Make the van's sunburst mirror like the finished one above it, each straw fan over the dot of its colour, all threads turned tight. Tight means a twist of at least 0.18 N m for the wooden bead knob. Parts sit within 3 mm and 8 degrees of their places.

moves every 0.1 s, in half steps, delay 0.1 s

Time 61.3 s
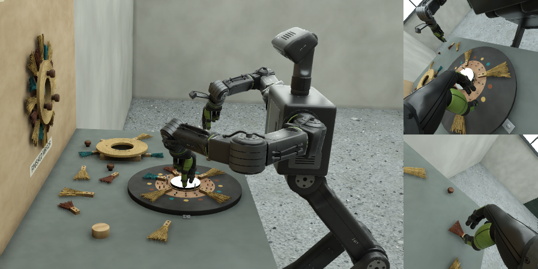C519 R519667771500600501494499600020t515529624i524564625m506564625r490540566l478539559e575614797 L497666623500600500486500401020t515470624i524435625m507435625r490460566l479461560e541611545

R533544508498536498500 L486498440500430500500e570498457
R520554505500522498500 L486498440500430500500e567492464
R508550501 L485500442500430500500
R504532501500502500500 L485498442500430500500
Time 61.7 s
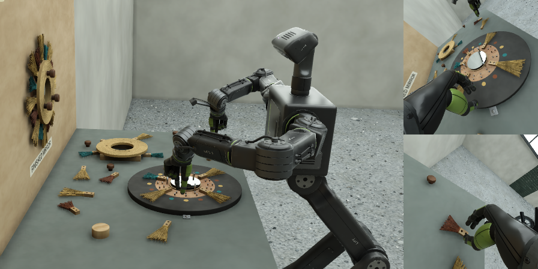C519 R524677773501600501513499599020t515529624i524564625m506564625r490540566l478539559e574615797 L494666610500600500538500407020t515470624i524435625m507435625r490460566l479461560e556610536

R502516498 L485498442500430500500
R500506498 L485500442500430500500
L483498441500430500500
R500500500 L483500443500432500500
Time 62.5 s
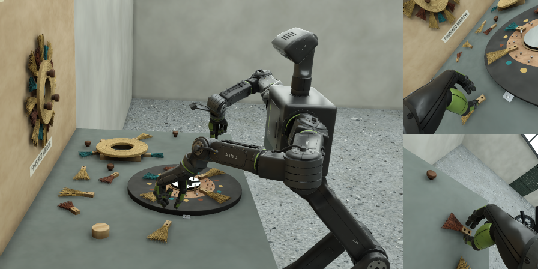C519 R524680773501600501513499599020t515529624i524564625m506564625r490540566l478539559e573616797 L488671589500600500596501471020t515470624i524435625m507435625r490460566l479461560e569613532

L499548492500490500500e492504503
L501532496
L500516500
L500508500
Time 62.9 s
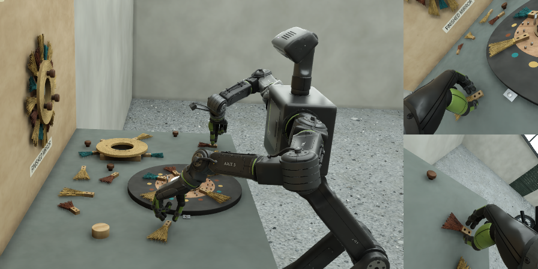C519 R524680773501600501513499599020t515529624i524564625m506564625r490540566l478539559e573615797 L487679588500600500597500476020t515470624i524435625m507435625r490460566l479461560e568614532

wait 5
L500500500
R500498502
hold
hold
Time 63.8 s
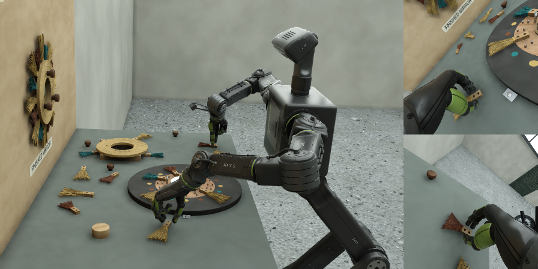C519 R524680773501600501513499599020t515529624i524564625m506564625r490540566l478539559e573615797 L487679588500600500597500476020t515470624i524435625m507435625r490460566l479461560e567614532

hold
R500502502
R499506506
R499510506500502500500
R500514502
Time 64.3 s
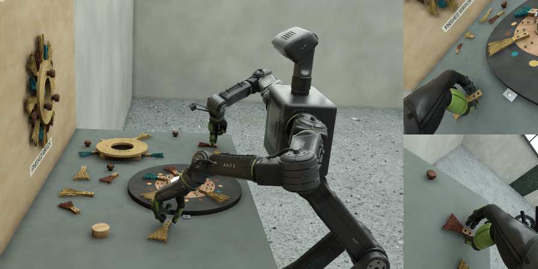C519 R523681774501600501513499599020t515529624i524564625m506564625r490540566l478539559e574615797 L487679588500600500597500476020t515470624i524435625m507435625r490460566l479461560e567614532

R500516500
R500514500
hold
hold
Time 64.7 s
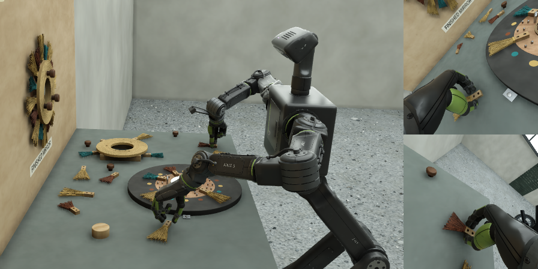C519 R523684774501600501514499599020t515529624i524564625m506564625r490540566l478539559e573616797 L487679588500600500597500476020t515470624i524435625m507435625r490460566l479461560e567614532

hold
Rt500505500i500496500m500495500
hold
Rm500495500
Rt500499500i500496500m500499500
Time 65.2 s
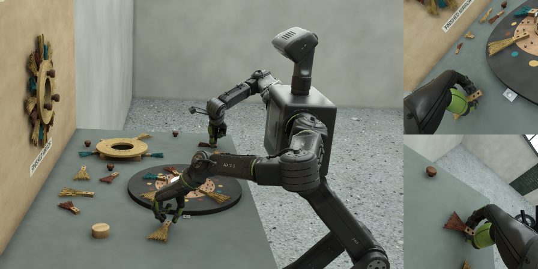C519 R523684774501600501514499599014t515532625i524561625m506560626r490540566l478539559e573616797 L487679588500600500597500476020t515470624i524435625m507435625r490460566l479461560e567614532

Rt500504499i499499500m500498499
Rt501511497i499497499m500495498r500501498l500500498
Rt502518494i499495498m500492496r500500497
Rt502518494i499493497l501500497
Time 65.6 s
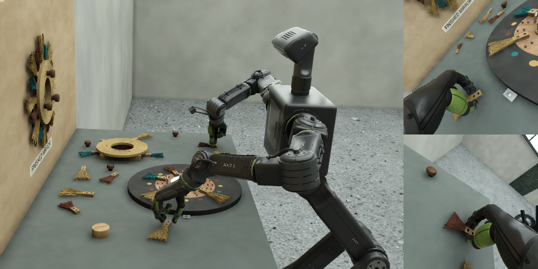C519 R523684774501600501514499599012t515534624i524561625m506560626r490540564l478539558e573616797 L487679588500600500597500476020t515470624i524435625m507435625r490460566l479461560e567614532

Ri499492497m499491496r500500497
Rr500500497l501501498
R502500500l501501498
Rr500500497l500500498
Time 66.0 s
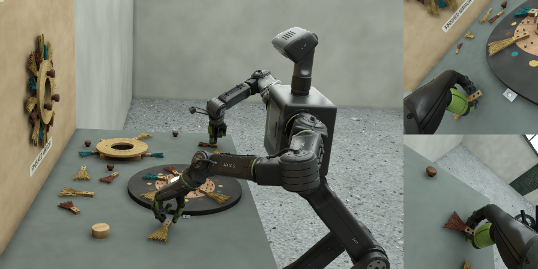C519 R523684774501600501514499599011t515534624i524560625m506560625r490540561l479540555e573616797 L487679588500600500597500476020t515470624i524435625m507435625r490460566l479461560e567614532

Rl500500498
hold
Rr500501498l500501498
hold
hold
Rt501516495r499501499l500501498
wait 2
R502500500r500501499
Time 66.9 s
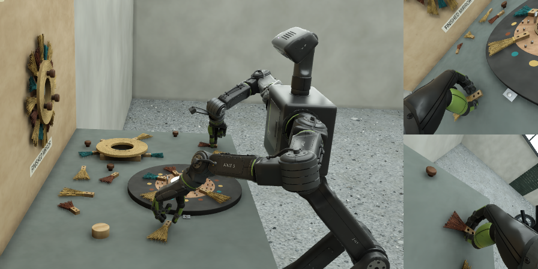C519 R523684774501600501514499599011t515534624i524560625m506560625r490542557l478542551e573616797 L487679588500600500597500476020t515470624i524435625m507435625r490460566l479461560e567614532

Re502492498
R502492500 L500492500
R502480500 L500480502
R498460498500498500500 L502460502
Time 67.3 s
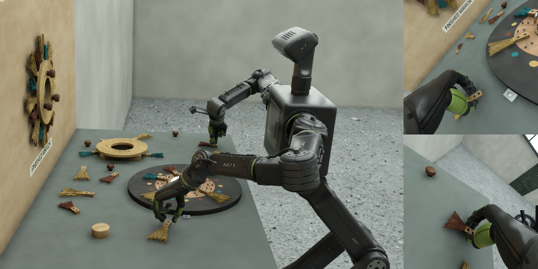C519 R524682774501600501514499599011t515534624i524560625m506560625r490542556l478542551e573615797 L487678588500600500597501475020t515470624i524435625m507435625r490460566l479461560e568614532

R493440491500492500500 L504440501
R482428480500482500500 L508436501
R470432466500468500500 L512458502
R456450452500454500500e466532496 L512476502
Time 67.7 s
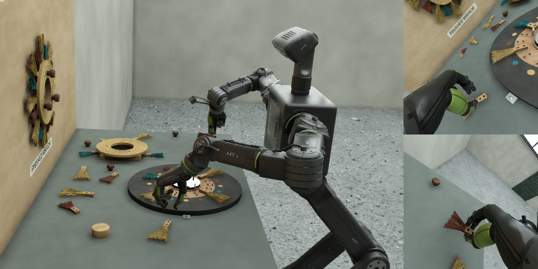C519 R520669770501600501500499600011t515534624i524560625m506560625r490542556l478542551e572615797 L488666588499600500597501476020t515470624i524435625m507435625r490460566l479461560e570612531

R445474441500442500500 L512480502
R440492434500436500500 L512478502
R442498432500432502500 L508480501
R446498431500432502500 L506486501
